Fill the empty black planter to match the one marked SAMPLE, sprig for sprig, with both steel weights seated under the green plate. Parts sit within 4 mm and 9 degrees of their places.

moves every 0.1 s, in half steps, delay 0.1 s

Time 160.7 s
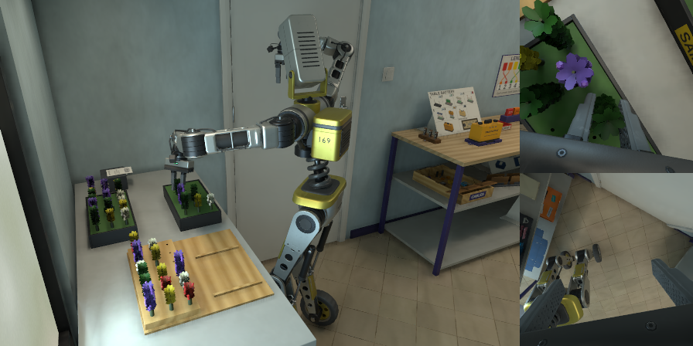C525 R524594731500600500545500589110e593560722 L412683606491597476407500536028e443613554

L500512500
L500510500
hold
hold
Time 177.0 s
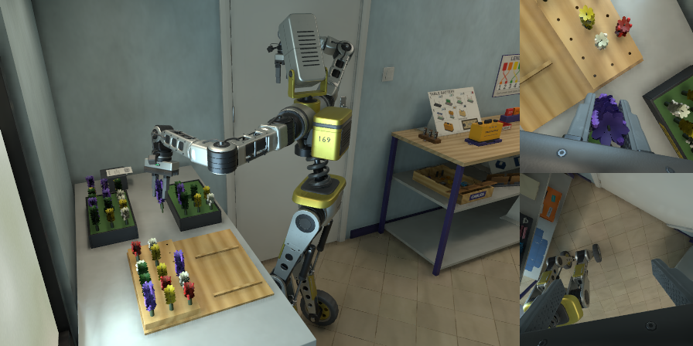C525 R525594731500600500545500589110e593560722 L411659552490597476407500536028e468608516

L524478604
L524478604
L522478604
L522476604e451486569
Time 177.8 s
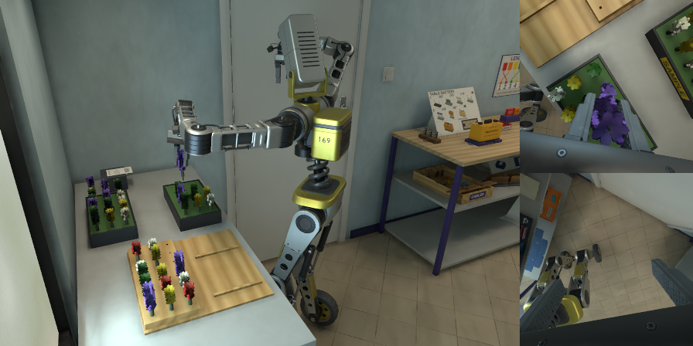C525 R524594731500600500545500589110e593560722 L421649598491596476407500536028e447603543

L513556557
L505576528
L501586508
L501588502
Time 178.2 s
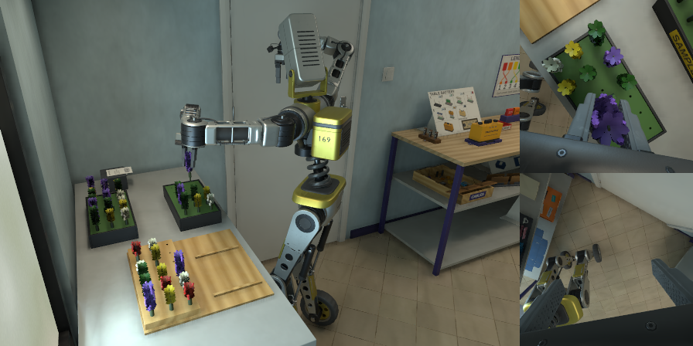C525 R525595731500600500545500589110e593560722 L424660612491597475407500536028e443603554

L500578500
L500560500
L500534500e499510504
Le500498500
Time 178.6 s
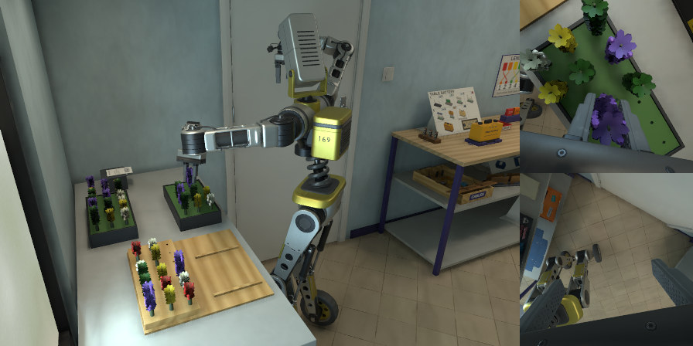C525 R524594731500600500545500589110e593560722 L424677612491597476407500536028e443611555

hold
hold
hold
L500504500
L499510498
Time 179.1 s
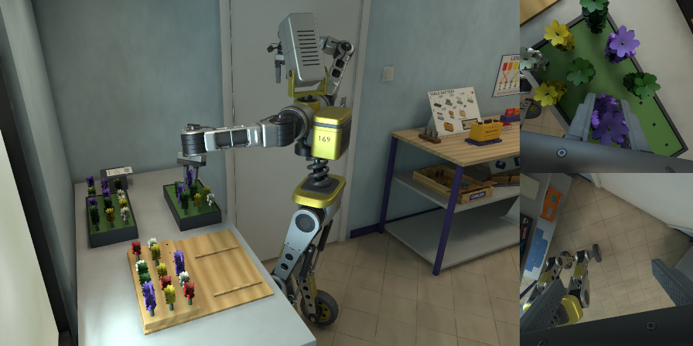C525 R524594731500600500545500589110e593559722 L424678612491597476407500536028e443611555

L499512498
L500510500
L500510500
L500512500
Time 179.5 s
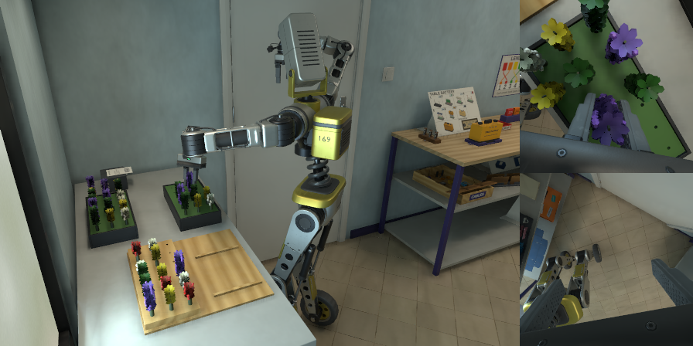C525 R524594731500600500545500589110e593559722 L424680612491597476407500536028e443612556

L500512500
L500512500
L500510500
L500510500
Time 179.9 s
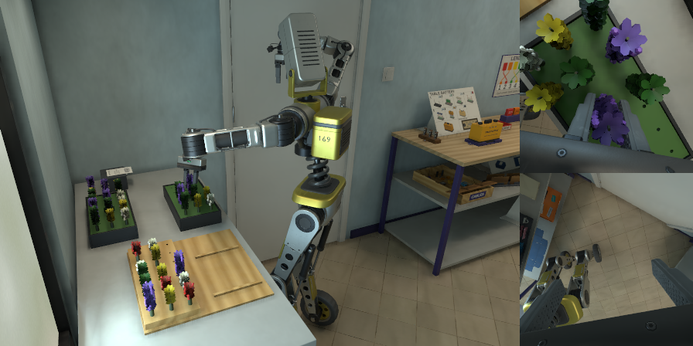C525 R524594731500600500545500589110e593559722 L424683612491597476407500536028e443613556

L500512500
L500512500
hold
hold
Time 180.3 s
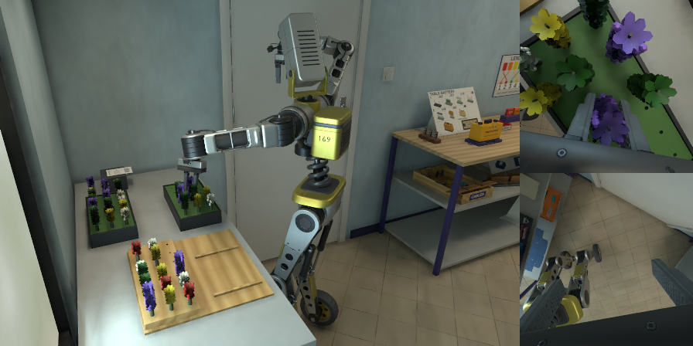C525 R524594731500600500545500589110e593559722 L424685612491597476407500536028e443614556

L500500500500500500516
hold
hold
hold
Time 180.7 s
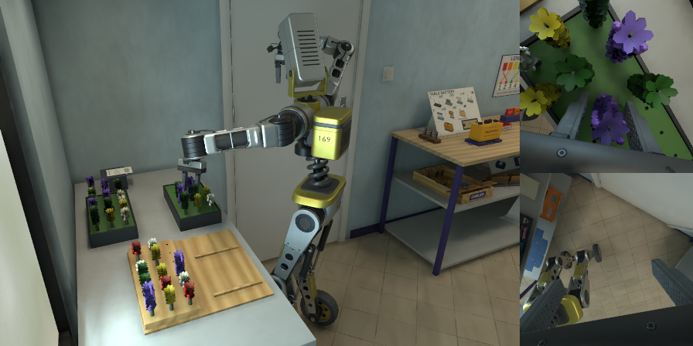C525 R524594731500600500545500589110e593559722 L424685612491597476407500536044e443615556

L500498500
L500470500
L500436500
L499412498e499458492
L500404494500498500503e502454489
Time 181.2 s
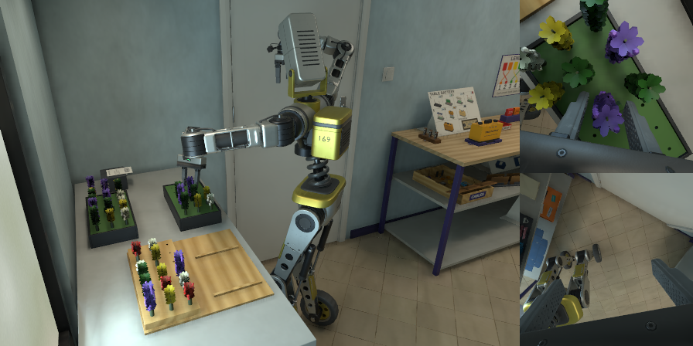C525 R524594731500600500545500589110e593559722 L424678612490597476407500536044e443612555

L499410471e509462472
L495428442e519470449
L493460416
L490490402
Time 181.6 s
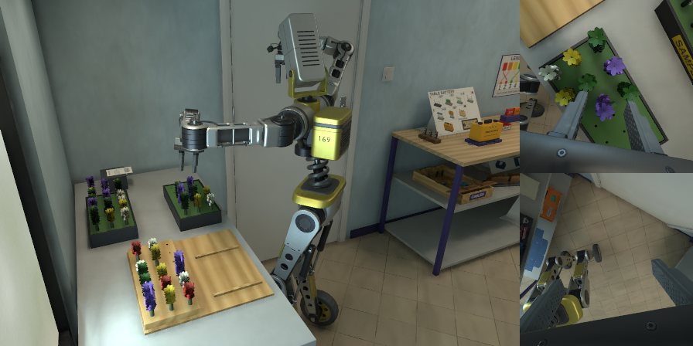C525 R525595731500600500545500589110e593560722 L424659605490597476406499535047e445603548

L491508398
L491514398
L491514398
L493514397
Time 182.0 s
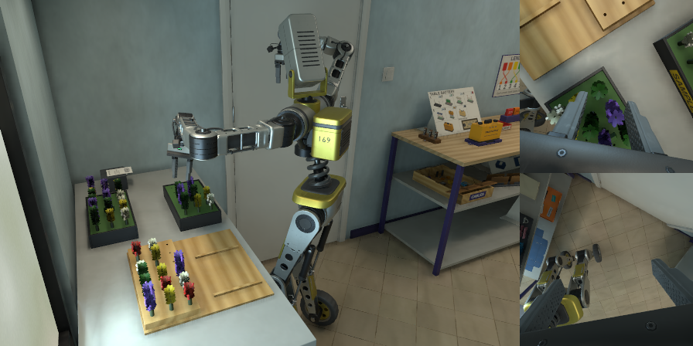C525 R524594731500600500545500589110e593560722 L421659583490597477406499535047e455605529

L493514397
L491514398
L491514398
L490514396
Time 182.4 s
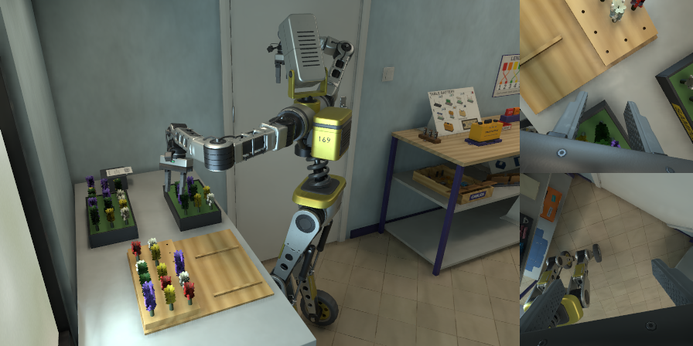C525 R525594731500600500545500589110e593560722 L419663560491597476406499535047e468607516

L490514396
L491514398
L491514398
L491512398
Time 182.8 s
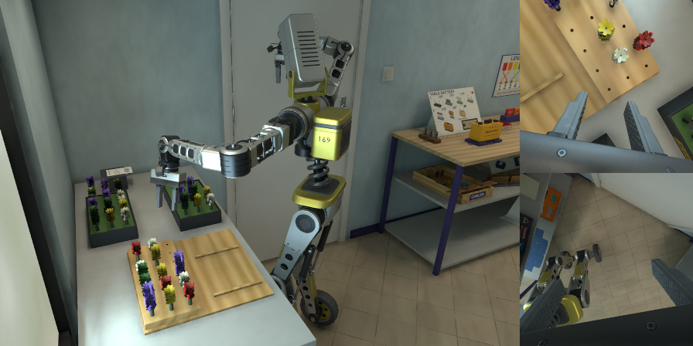C525 R525594731500600500545500589110e593560722 L417666537491597476406500535047e480608508

L493514397
Re500498500 L491514398e528508489
L491514398
L491514398
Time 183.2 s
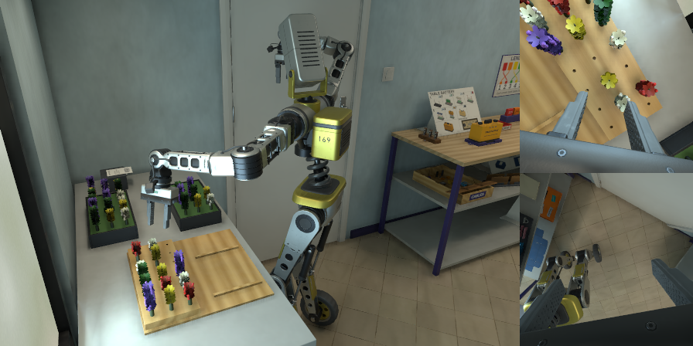C525 R525594731500600500545500589110e593560722 L415669514491597476406500535047e488609504

L493514397
L492514401
L493514422
L495514449
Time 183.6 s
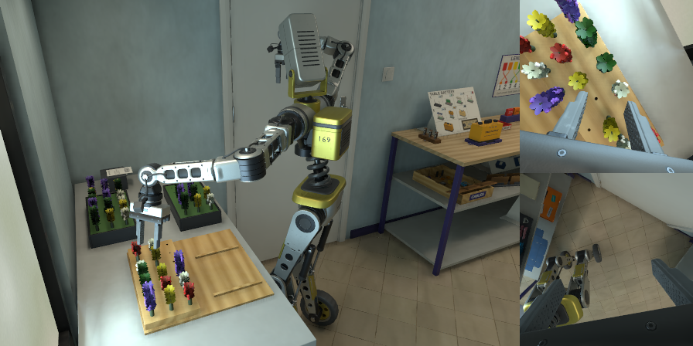C525 R525594731500600500545500589110e593560722 L413672491491597477406500535047e489609503

L498510475
hold
hold
hold
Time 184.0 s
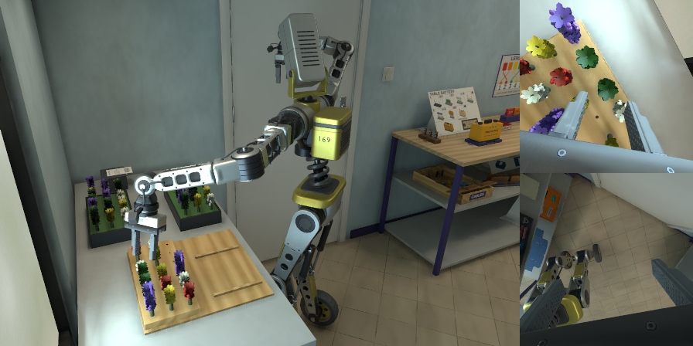C525 R525594731500600500545500589110e593560722 L412674484491597476406500535047e488609504

L500500500
L499512496
L497534491
L494552487
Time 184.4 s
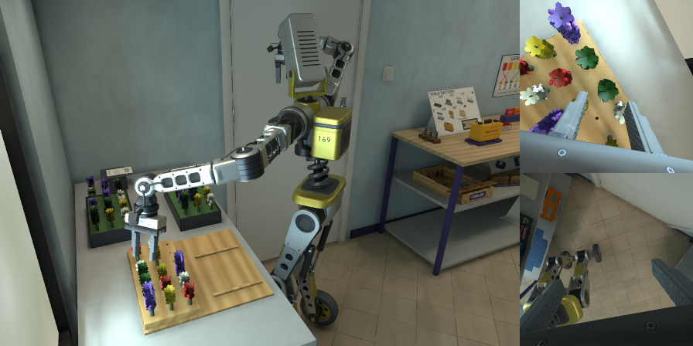C525 R525594731500600500545500589110e593560722 L412676484491597476406499535047e488609504

L493558485
L494554487
L496546489
L497532492
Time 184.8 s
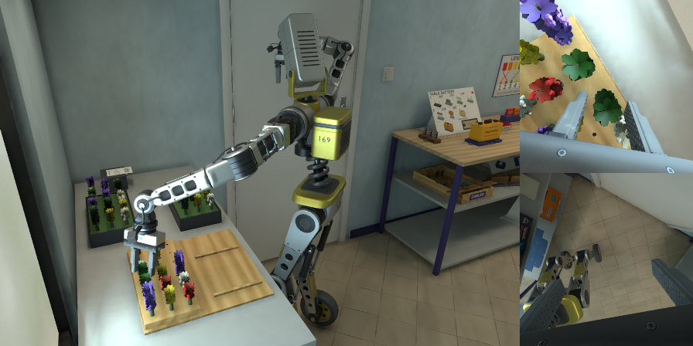C525 R524594731500600500545500589110e593560722 L411688481491597476406500535047e483609506

L499514496498502501500
hold
L500500500500500500500
L500500500500500500460
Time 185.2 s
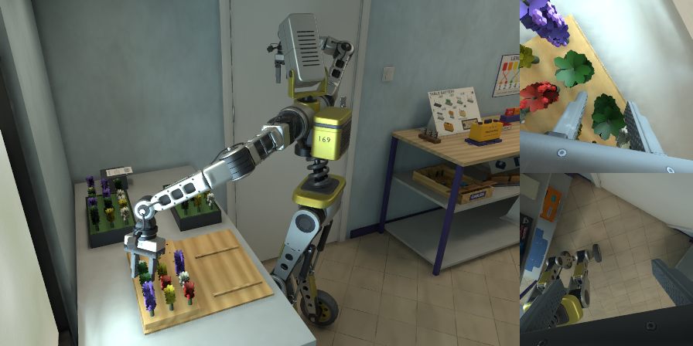C525 R525594731500600500545500589110e593560722 L411691480490596475407500536047e481610507

L500500500500500500460
L500500500500500500460
L500500500500500500490
L500484500500500500490
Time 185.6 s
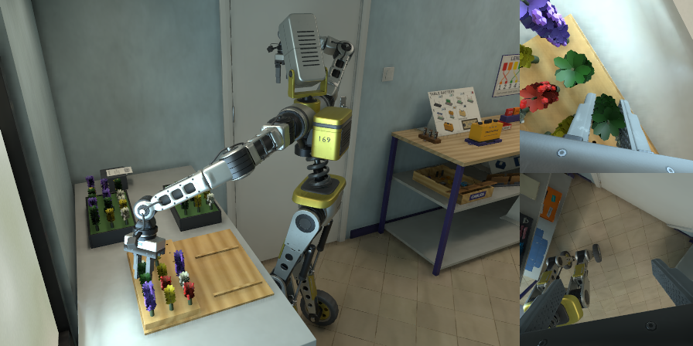C525 R525594731500600500545500589110e593560722 L410691480490596476407500536028e480610507

L500450500500500500490
L500420506
L501404515
L499408534
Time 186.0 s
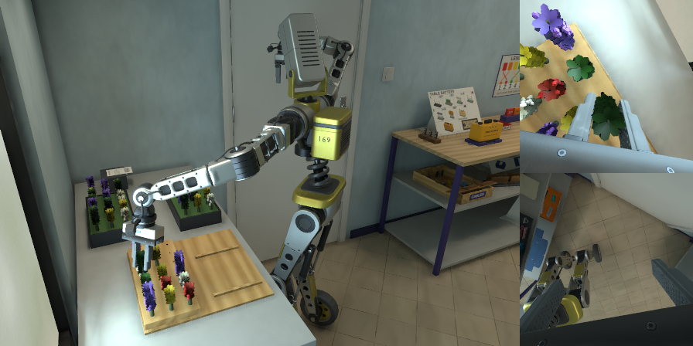C525 R525594731500600500545500589110e593560722 L410679481490596476407500536028e484609506

L497426566e512504498
L496450590e501504502
L496470602e491502503
L495484609
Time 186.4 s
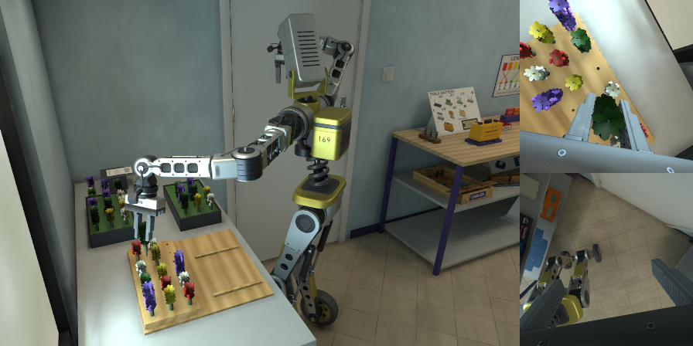C525 R525594731500600500545500589110e593560722 L410664496490596475407500536028e488609504

L495488611
L497488611
L497488611
L496488609
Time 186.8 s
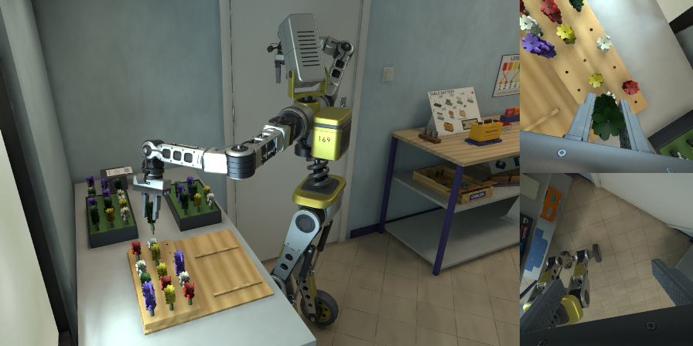C525 R525594731500600500545500589110e593560722 L409661521490596475407500536028e483608506

L496488609
L496488609
L496486609e444490542
L495486609e442486547
